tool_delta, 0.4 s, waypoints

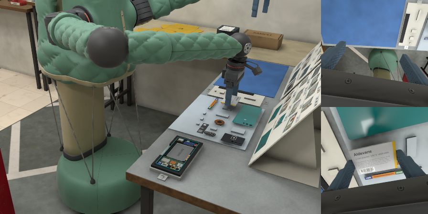R 291 551 1149, 0 100 0, -45 0 -89, 84. L 434 284 1447, 0 100 0, -60 0 -80, 110. Camera 600, 2 46 89, 100 -3 0

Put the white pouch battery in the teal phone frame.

R483648478500500500498 L500500500500500500500
